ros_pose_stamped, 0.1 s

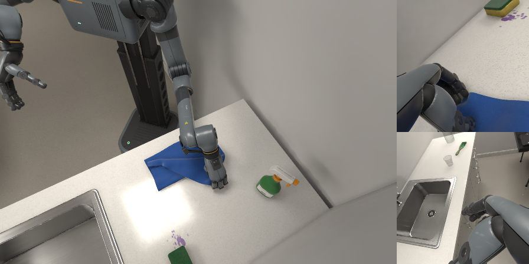R 476 -66 1264, 33 69 -65, 61 -68 -41, 96, tips 17 -13 122, 29 106 124, 6 107 125, -18 107 121. L 464 555 928, 0 0 -100, -74 -67 0, 33, tips 16 -21 123, 26 -71 125, 6 -70 125, -15 -70 121. Camera 781 560 1890, -47 -11 -88, -28 96 3
right_pose: {position: {x: 0.4761, y: -0.0661, z: 1.2638}, orientation: {x: -0.873, y: -0.249, z: -0.278, w: 0.314}}
right_gripper: {position: 0.0960}
right_thumb: {thumb_x: 0.0168, thumb_y: -0.0127, thumb_z: 0.1219}
right_index: {index_x: 0.0291, index_y: 0.1059, index_z: 0.1235}
right_middle: {middle_x: 0.0056, middle_y: 0.1070, middle_z: 0.1246}
right_ring: {ring_x: -0.0180, ring_y: 0.1068, ring_z: 0.1211}
left_pose: {position: {x: 0.4639, y: 0.5552, z: 0.9277}, orientation: {x: -0.915, y: 0.404, z: -0.001, w: 0.002}}
left_gripper: {position: 0.0335}
left_thumb: {thumb_x: 0.0165, thumb_y: -0.0207, thumb_z: 0.1232}
left_index: {index_x: 0.0257, index_y: -0.0710, index_z: 0.1247}
left_middle: {middle_x: 0.0056, middle_y: -0.0703, middle_z: 0.1245}
left_ring: {ring_x: -0.0146, ring_y: -0.0699, ring_z: 0.1213}

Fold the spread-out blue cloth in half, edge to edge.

right_pose: {position: {x: 0.4765, y: -0.0654, z: 1.2639}, orientation: {x: -0.873, y: -0.249, z: -0.278, w: 0.314}}
left_pose: {position: {x: 0.4616, y: 0.5539, z: 0.9251}, orientation: {x: -0.915, y: 0.404, z: 0.000, w: 0.002}}
left_gripper: {position: 0.0267}
left_thumb: {thumb_x: 0.0165, thumb_y: -0.0235, thumb_z: 0.1232}
left_index: {index_x: 0.0257, index_y: -0.0660, index_z: 0.1247}
left_middle: {middle_x: 0.0056, middle_y: -0.0653, middle_z: 0.1245}
left_ring: {ring_x: -0.0136, ring_y: -0.0639, ring_z: 0.1213}
